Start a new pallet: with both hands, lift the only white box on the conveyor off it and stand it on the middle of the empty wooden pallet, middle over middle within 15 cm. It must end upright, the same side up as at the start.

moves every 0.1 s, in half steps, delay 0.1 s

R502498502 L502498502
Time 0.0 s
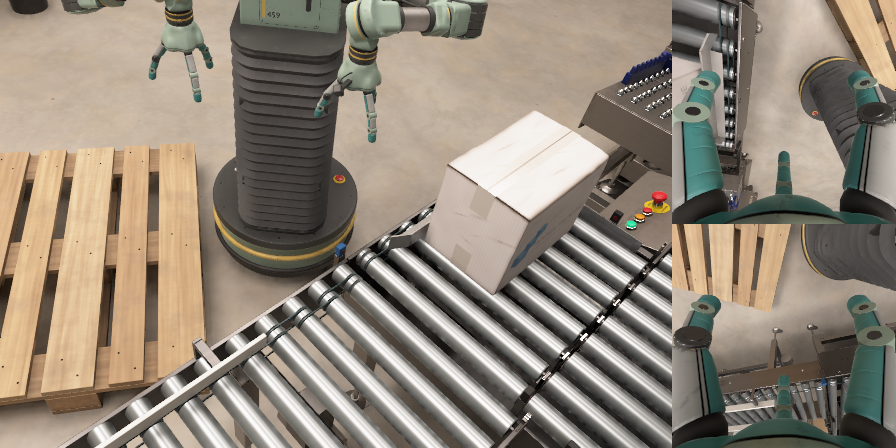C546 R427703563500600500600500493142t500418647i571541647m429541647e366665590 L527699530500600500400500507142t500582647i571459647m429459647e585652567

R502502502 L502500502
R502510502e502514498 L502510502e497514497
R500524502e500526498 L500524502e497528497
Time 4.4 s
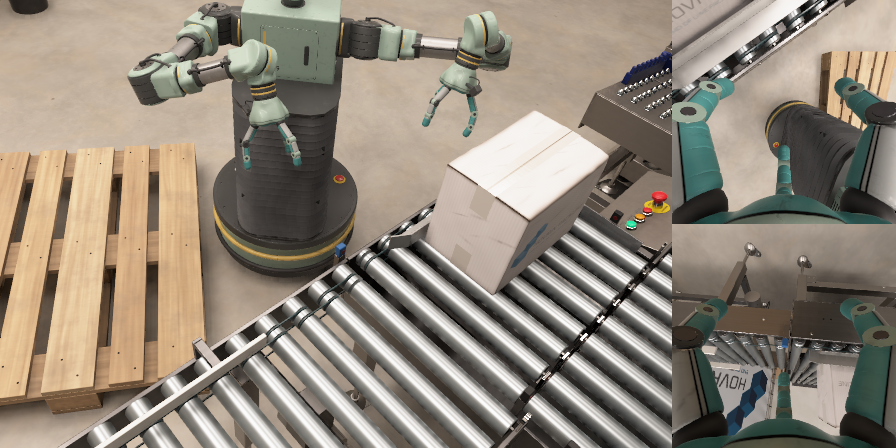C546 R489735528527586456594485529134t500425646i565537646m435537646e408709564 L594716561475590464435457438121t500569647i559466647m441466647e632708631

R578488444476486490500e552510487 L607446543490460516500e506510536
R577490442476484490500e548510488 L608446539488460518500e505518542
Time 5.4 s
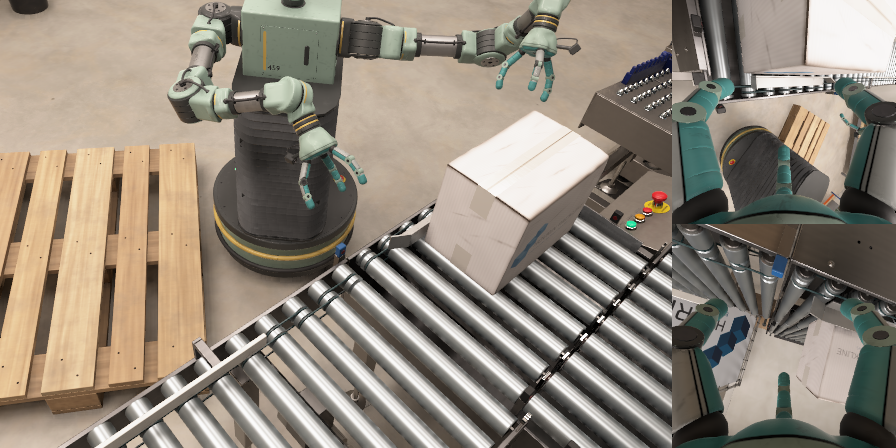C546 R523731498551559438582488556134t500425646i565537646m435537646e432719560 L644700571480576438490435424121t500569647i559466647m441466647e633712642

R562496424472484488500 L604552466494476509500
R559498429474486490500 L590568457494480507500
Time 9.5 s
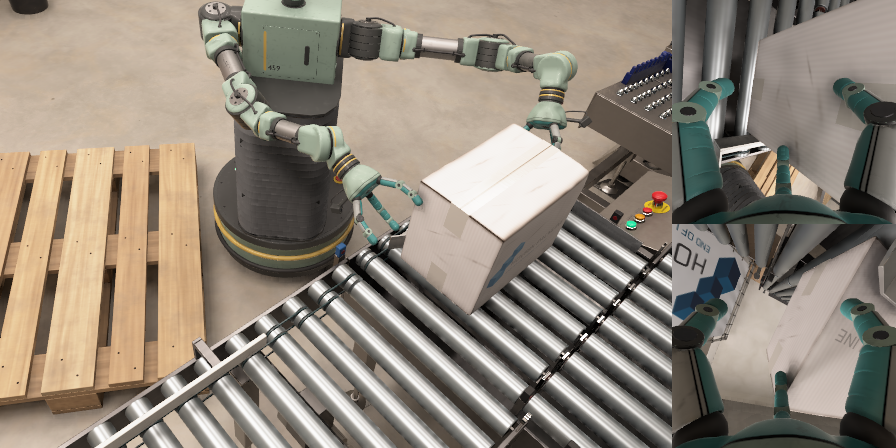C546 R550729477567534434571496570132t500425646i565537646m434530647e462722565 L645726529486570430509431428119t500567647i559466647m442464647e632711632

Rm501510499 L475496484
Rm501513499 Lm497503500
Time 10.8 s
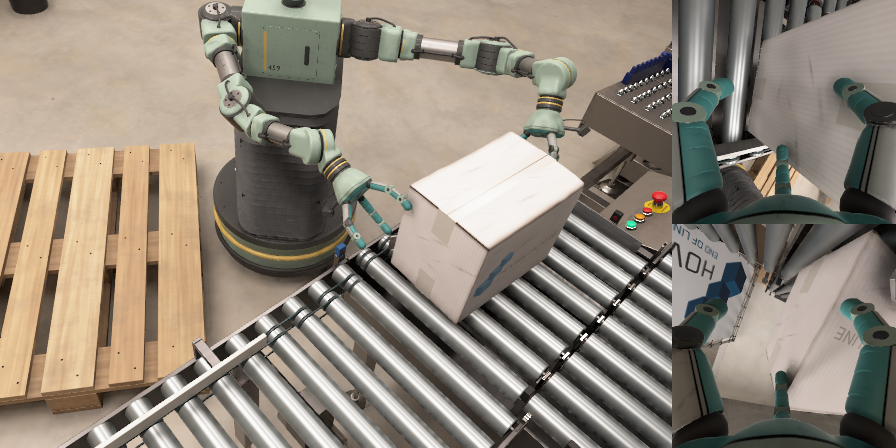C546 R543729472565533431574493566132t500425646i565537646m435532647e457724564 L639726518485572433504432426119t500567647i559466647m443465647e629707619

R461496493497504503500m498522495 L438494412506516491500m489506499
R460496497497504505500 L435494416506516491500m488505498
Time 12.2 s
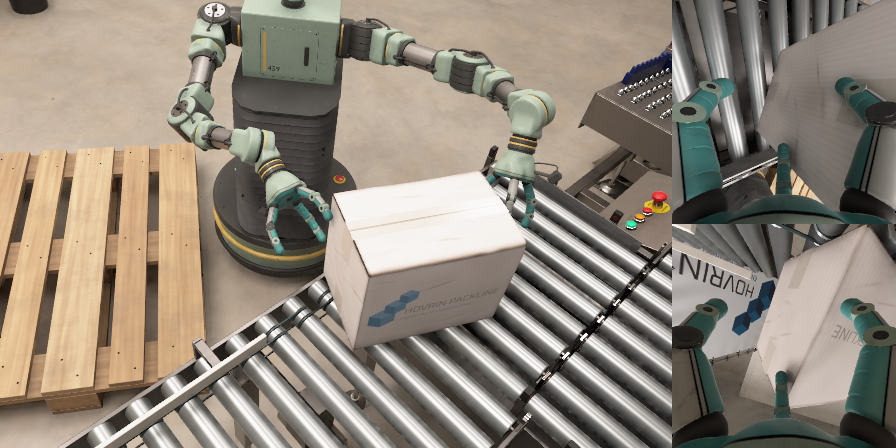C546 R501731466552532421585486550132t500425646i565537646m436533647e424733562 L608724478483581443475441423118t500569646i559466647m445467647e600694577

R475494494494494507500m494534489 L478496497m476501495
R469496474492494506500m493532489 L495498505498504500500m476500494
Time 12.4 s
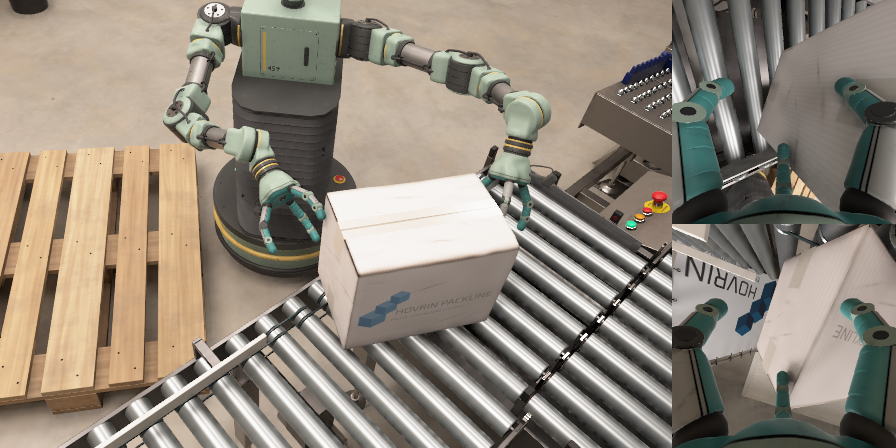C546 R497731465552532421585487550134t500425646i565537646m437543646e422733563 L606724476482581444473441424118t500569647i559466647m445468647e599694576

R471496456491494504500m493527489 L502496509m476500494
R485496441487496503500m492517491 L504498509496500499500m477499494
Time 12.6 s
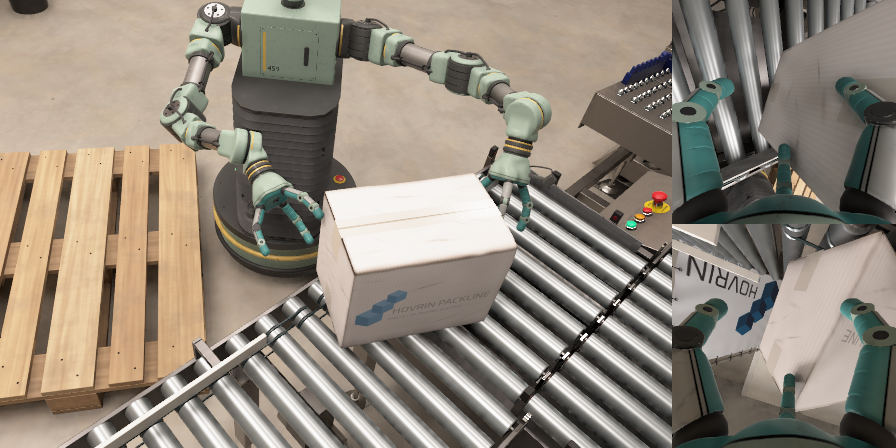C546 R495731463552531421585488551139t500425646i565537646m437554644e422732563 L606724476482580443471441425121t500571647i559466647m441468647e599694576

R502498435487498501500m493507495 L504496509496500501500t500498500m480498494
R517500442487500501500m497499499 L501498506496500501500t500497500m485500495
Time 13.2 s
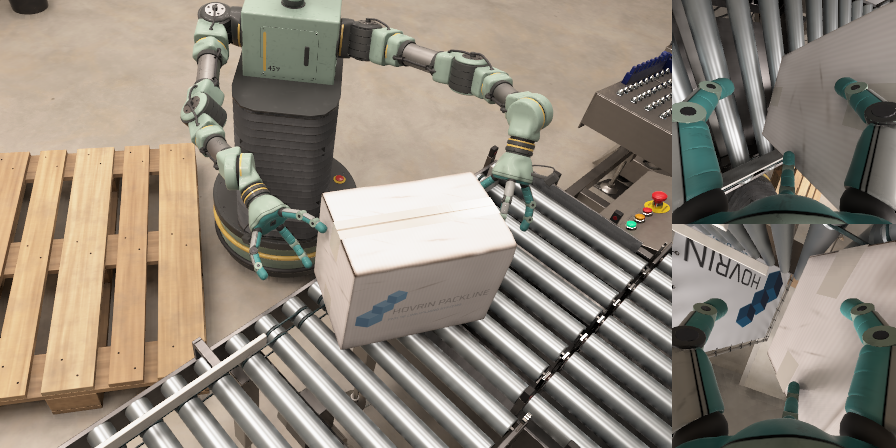C546 R496731449554524419584491554142t500425646i565537646m432556641e437727561 L608725477482579442470439426128t500569646i559466647m428467644e602695578

Rm506491504 Lm501502500
Rm501488503 Lm503502501
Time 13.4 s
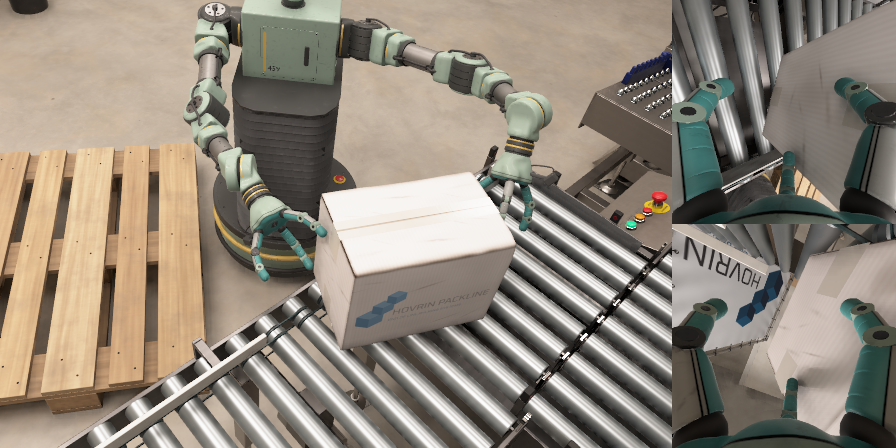C546 R497731449554524419584492553137t500425646i565537646m437549644e437727561 L607724477482579442471439426127t500569646i559466647m429467644e602695578

R499496506 Lm505502501
R509498506498500500500m498492501 L489498502498498500500m506502501
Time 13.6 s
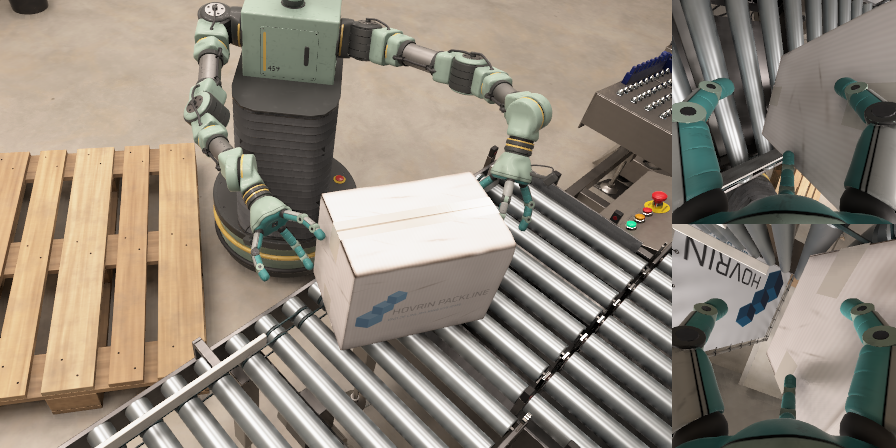C546 R497731449554524419584492553135t500425646i565537646m436542646e437726561 L607724477482579442471439426126t500569646i559466647m431468645e602695578

R519498506496498499500 L481498502498496500500m508498502
R525496508496498499500 L477500501m506500502
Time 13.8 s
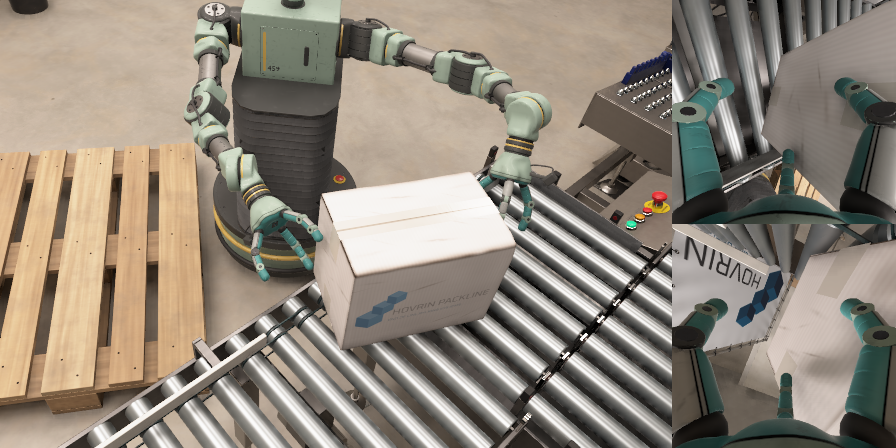C546 R498731449554523419584492554134t500425646i565537646m435539646e438726561 L606724477482579441471439426123t500569646i559466647m435468645e602696579

R527492508496498499500 L475500501m505498501
R524492510 L472502498
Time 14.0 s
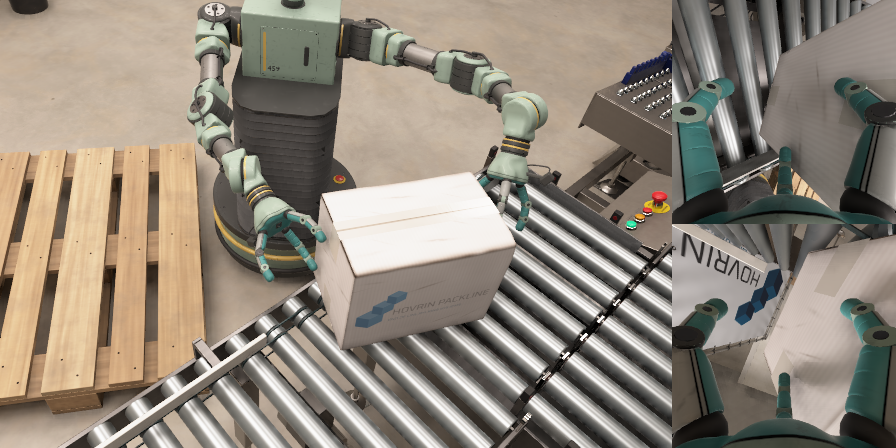C546 R501731449554522419584493554133t500425646i565536646m435536646e441726561 L605725477483579441472438426120t500568646i559466647m441466647e603696580

R528492512 L466502496
R532494513i499503500 L460502495
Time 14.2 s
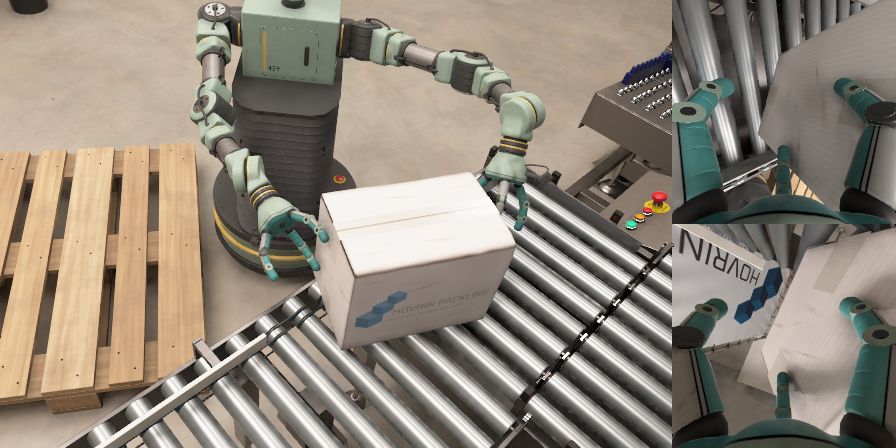C546 R502731449554522419584493554131t500425646i566532647m435532647e441726561 L604725477484578440474438426118t500567647i559466647m444464647e604696580

R537494517i500505500 L458502495t500502500m497501500
R535494516i499510500m498508500 Lt500504500m496502500
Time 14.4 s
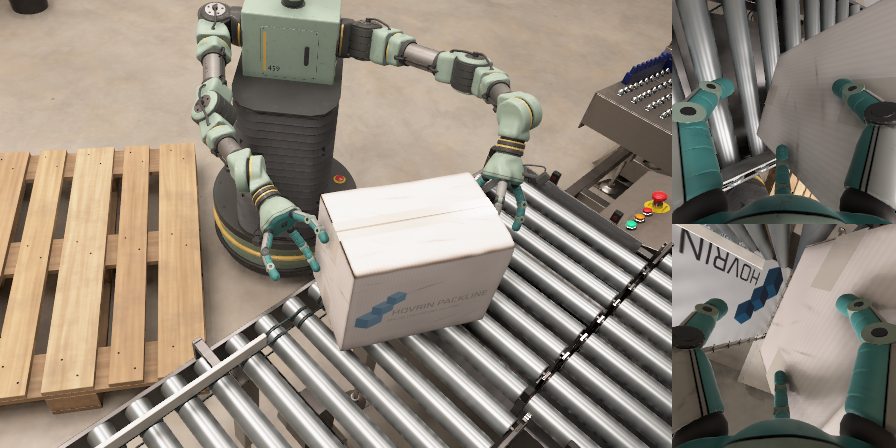C546 R503731449554522419584493554128t500425646i566527647m435527647e442726561 L603725476484578440475438426117t500565647i559466647m445463647e604696580

Ri499514499m498512499 L466502496m495502500
Ri500518499m498516499 Lt500505500m493502500
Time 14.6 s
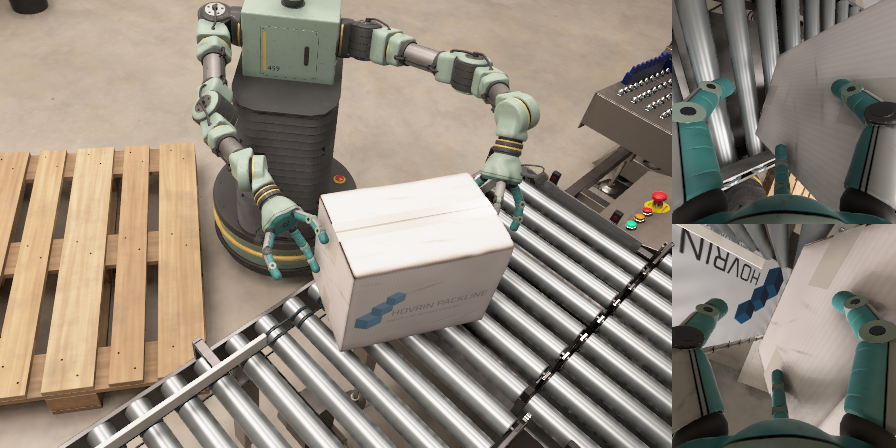C546 R503731449554522418584493554127t500425646i565525647m435524647e442726561 L603725476484578440476438426116t500565647i559466647m446463647e604696580

Ri500520498m498518498 Lt500506500
Ri501521498m498519498 Lm491502500
Ri501523497m497521497 Lt500507499m490503499
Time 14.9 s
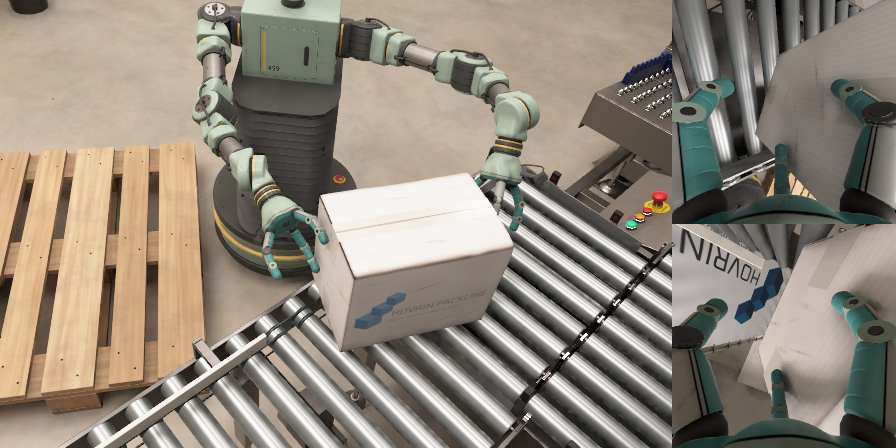C546 R503731449553522418584494553127t500425646i565526648m435526648e442726561 L603725476484578439476437426116t500565648i559466647m446463648e604696580

R539494517i501524496m497522496 L464502494t500508499
R547492519i502525496m497523496 L461500493t500509498m489503498
R549480519498496498500i502526495m497524495 L461488493m488503498
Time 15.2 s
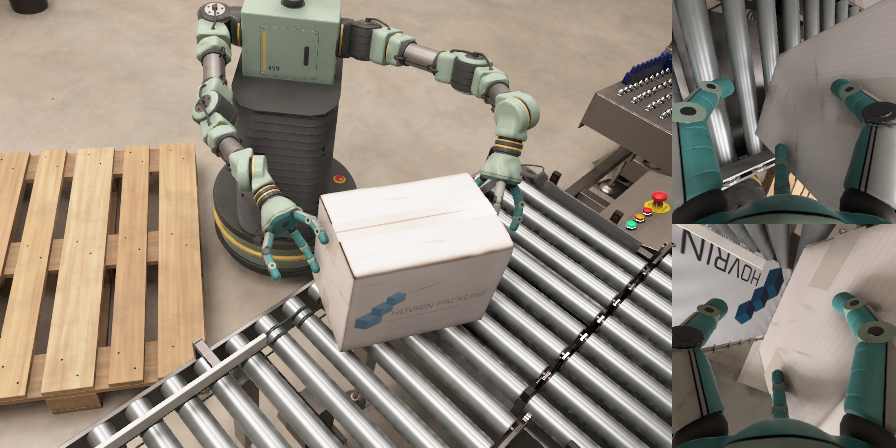C546 R503731449553522418585494553128t500425646i565527648m434526647e442726561 L602725476484578439476438426116t500565647i559466647m446463647e604696580

R547464519i503527494m497526495 L459472493499510496500t500510498m487504498
R543440520495496497500i503529494m496527495 L456448494t500511498m486504498
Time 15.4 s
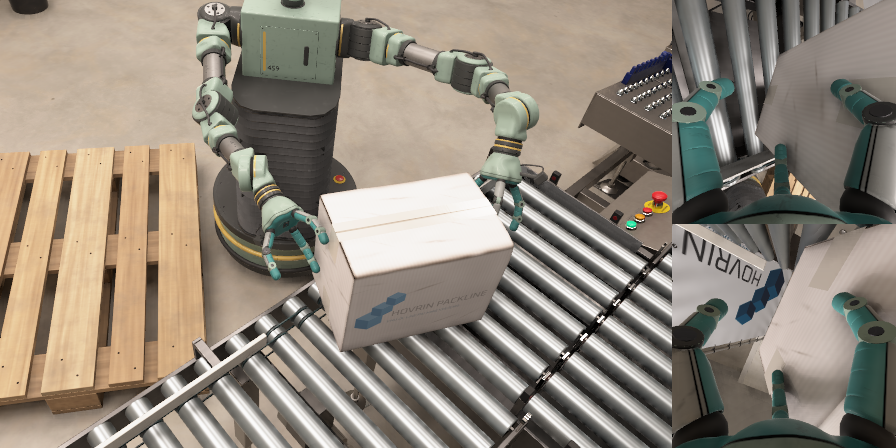C546 R503730449553522418585494553128t500425646i566528647m436527647e443725561 L603724476485578440476438425116t500564647i559466647m447461647e603696580

R534414524493496496500i501529494m495528494 L447420498495512497500t500513498m485505498
R513390532491494494500i499529494m491530492 L427398504490512498500t500516497m485507498
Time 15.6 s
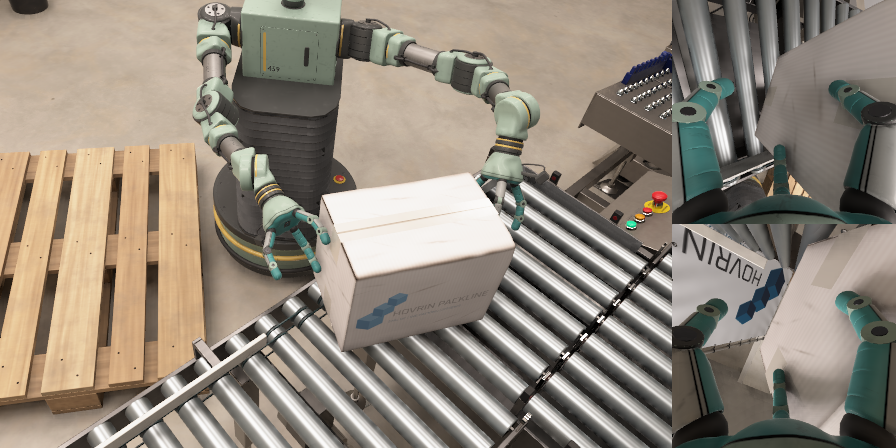C546 R503726448552521417585495552129t500425646i571531645m442527649e441724561 L603720476486579440475439425116t500561648i559466647m446459646e602693580

R489384541491494494500i495528495m487532490 L405392511486512497500t500518496m484508498
R461400553i494528495m486533489 L378410522t500520496m484509498
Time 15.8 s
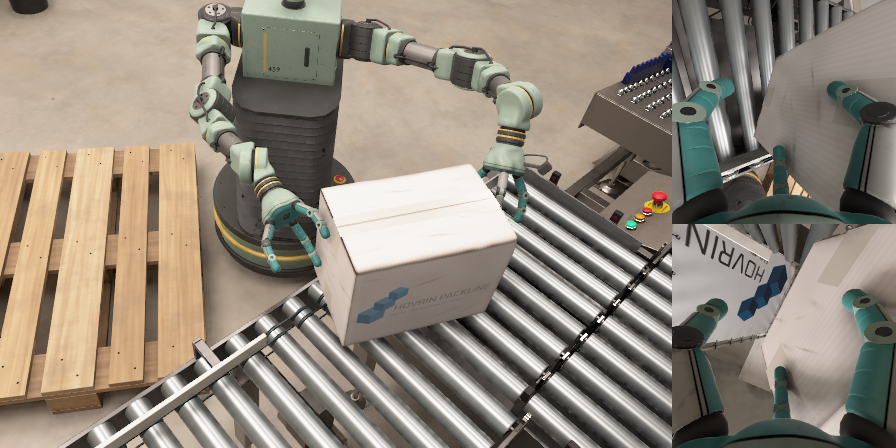C546 R499717449552519417585496552129t500425646i572533645m442528649e436722560 L599711477486577438474437427116t500561648i559466647m445459646e602689581

R443424563495496495500i492527496m484534488e401504504 L360434530492512498500t500521496m483510498
R429448568i492527496m484535487e391512512 L348456535t500522495m482511498
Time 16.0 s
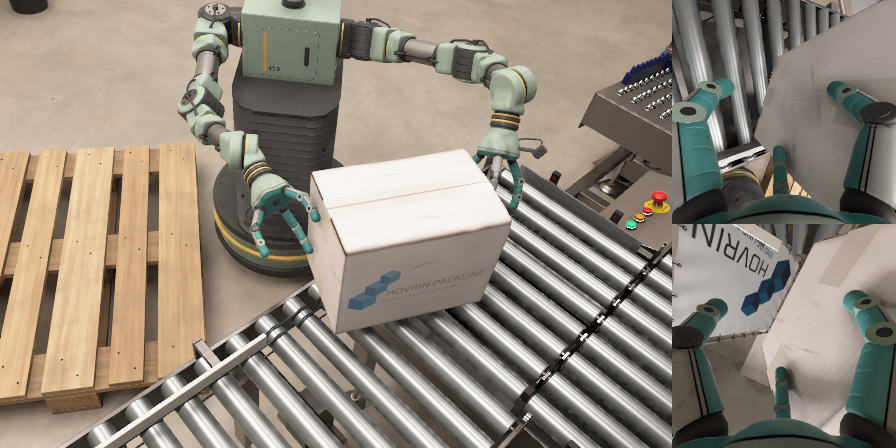C546 R490712453551517416586497552130t500425646i571534645m441529649e425722561 L591705480486577437474436428116t500562648i559466647m446460646e603686583

R426462572499494494500i492525496m483536486e391514520 L345470541496512501500t500523495m481511498
R426468573501494494500i491525496m482537485 L344478545496512501500t500524494m480512497
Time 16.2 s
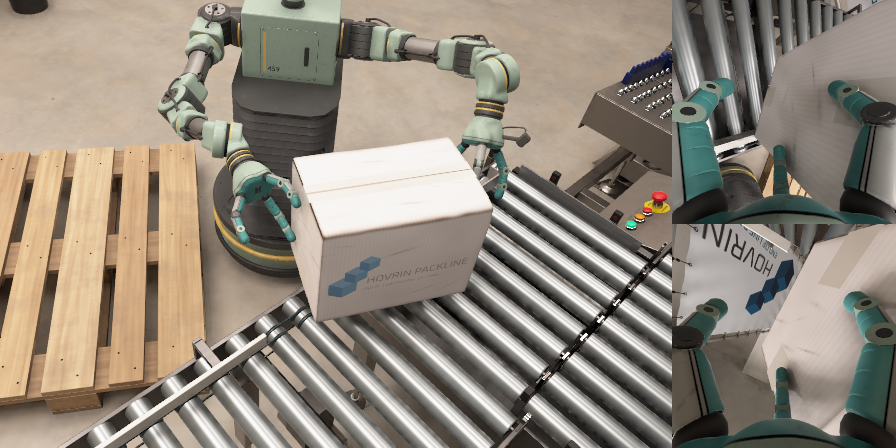C546 R479709457550517415586497551131t500425646i571535645m441531648e412724563 L580703483485577437473436428116t500563647i559466647m447461647e604685584

R426474573i490525496m481537484 L348484548496512501500t500524494m478512497e487488493
R426478572499494496500i489526496m481537483 L348484548496512501500t500524493m477511496e481482492
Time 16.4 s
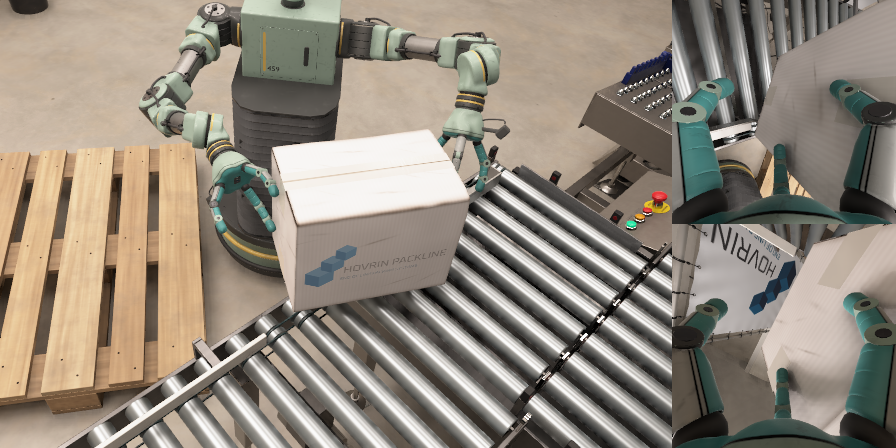C546 R471709461550517415586496550131t500425646i570535646m440531648e401725567 L573703486485577438473436428116t500565647i559466647m447462647e604684585

R426480572i489526496m480538482 L348486548494512501500t500524493m476511495
R424482571499494496500i489527495m481538481 L346488547m474511495
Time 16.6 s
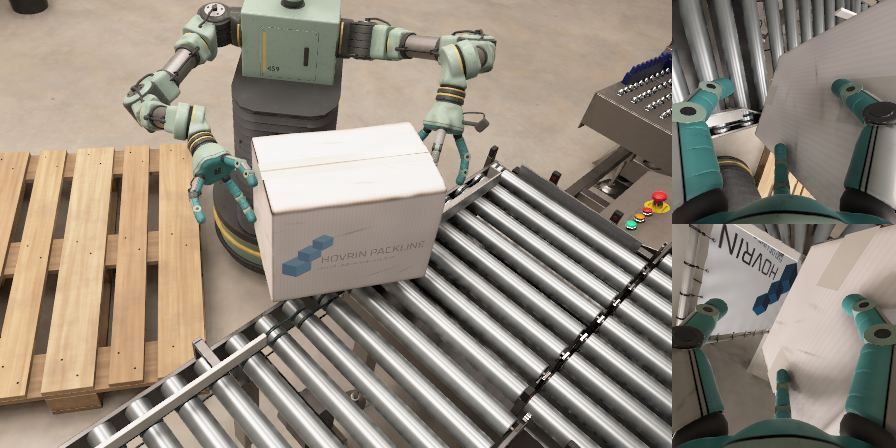C546 R457708467549517415587496549132t500425646i567536646m437533647e392727571 L560702492484576438472436429116t500567647i559466647m448464648e603683585

R425484569m481538481 L346492547496512499500t500522494m472510494
R425486567498494498500i490527495 L346494545496512499500t500522494m471510494
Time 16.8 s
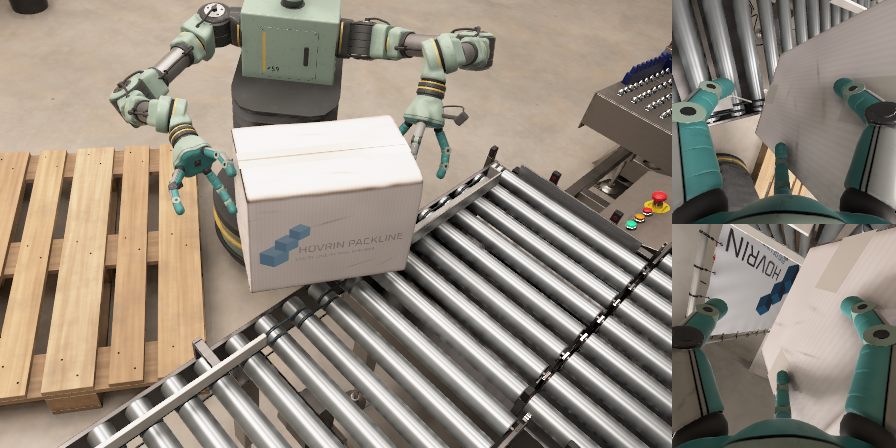C546 R449708471549517414587495549132t500425646i565536646m436534647e383728577 L552702495483576437472435429117t500568646i559466647m448465648e602681584

R425488567m483537481e428504555 L348496546496512501500m469510493
R425492567497494497500i491528495e431506560 L349498544496512501500m468509492
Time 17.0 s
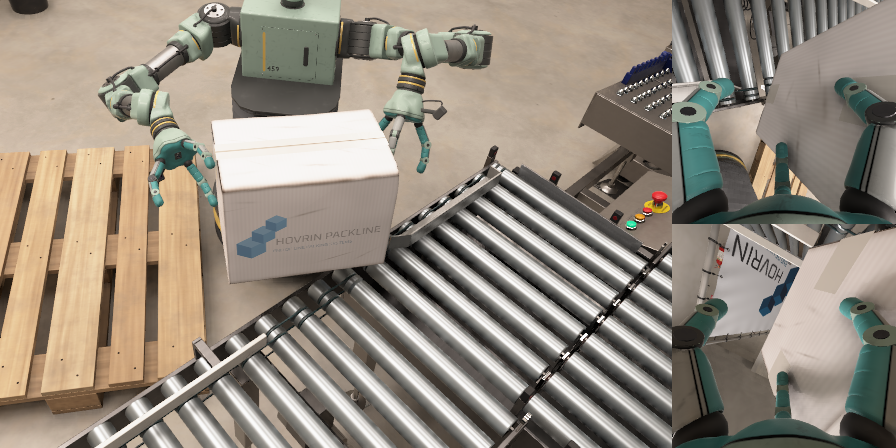C546 R438708476548518414588495548132t500425646i565536646m435535647e375729583 L541702499482576438471435429117t500569646i559466647m448466648e599680582

R426498565497496497500m484538480e434506565 L351504542496512501500m467508491
R428506564497496497500i492528494m484538481 L354510539496514501500m465508490
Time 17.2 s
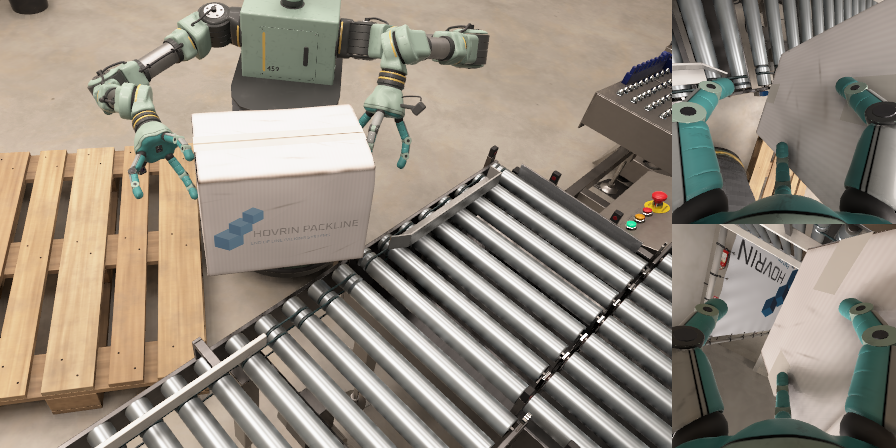C546 R425709482547517413588495547133t500425646i564536647m434535646e367729590 L528703503481576438470435430117t500570646i559466647m448467648e595678580

R429512562497498497500 L357518535496514501500t500519494m464507490
R429518562497498497500 L358526531496514501500m463507489
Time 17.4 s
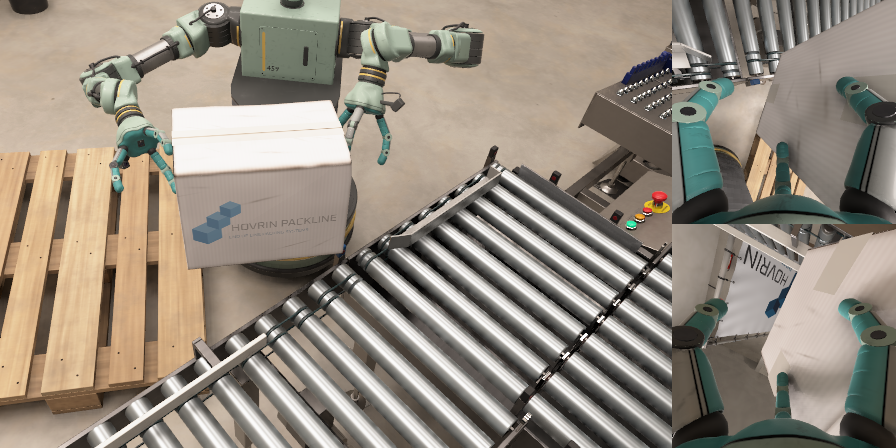C546 R414712487546518413589495545133t500425646i563536647m433536646e361730598 L518705506479576438468435431118t500570646i559466647m447467648e590677577

R431524560497500497500i494529493m486538480 L360532528498514502500t500518494m462506488
R431532558496500499500 L363538524498516502500m461506488
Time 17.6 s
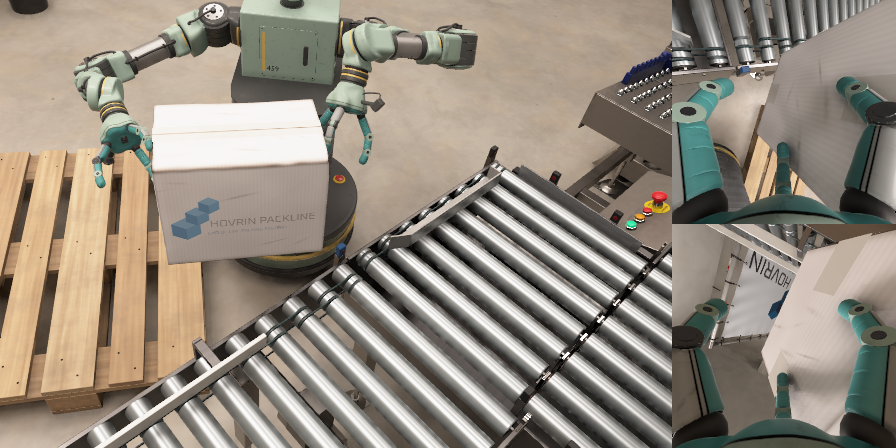C546 R403715492544518412590495543133t500425646i563536647m433536646e356731606 L508709509478576438466435432118t500571646i559466647m447467648e585677573

R436540557496500499500i495529493m487538481 L366544521497518503500t500517495m461505487
R438548556497502497500 L369550517495518503500m460505486
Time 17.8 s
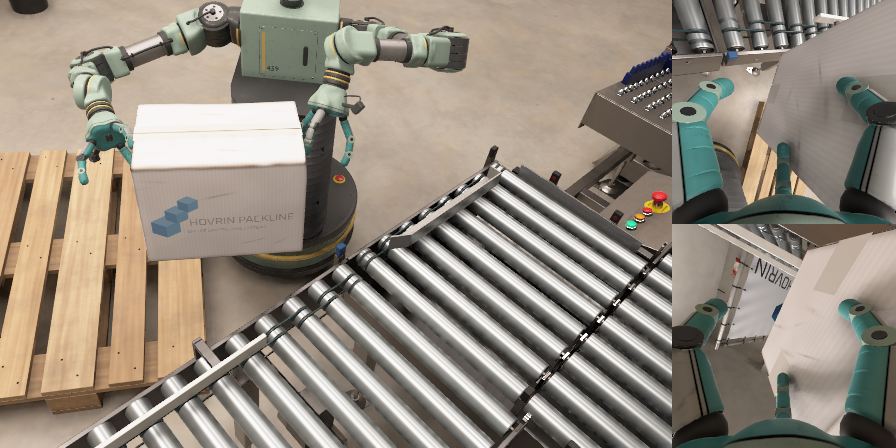C546 R394719497541518411591495541133t500425646i564537647m434536646e352731614 L499714510476576440464435433118t500570646i559466647m446467648e579678569

R441554552495504497500 L372556514495518503500m460505486
R445558551495506497500 L377562511497518503500t500517496m459505486
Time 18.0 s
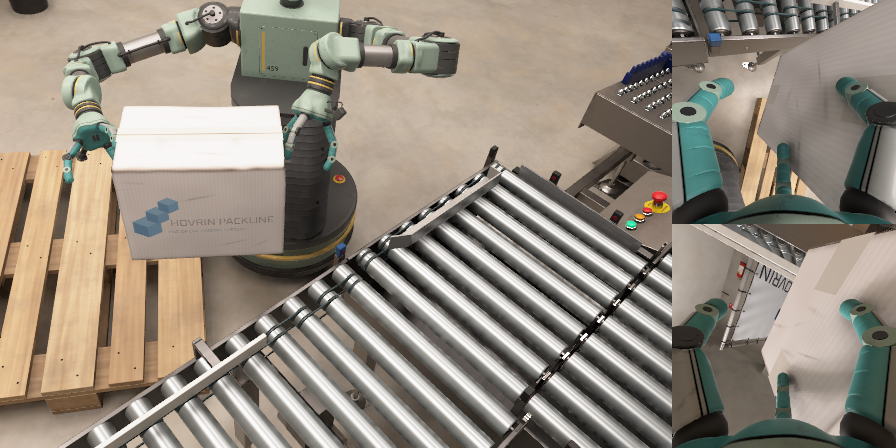C546 R387723500539518410592495539134t500425646i564537647m434536646e348732622 L492718511475576440462435434119t500570646i559466647m445467647e573680566

R446564549497506497500m486538481 L377566509497518505500m459505486
R448568550497506497500i494527494 L379568508497520505500m459505485
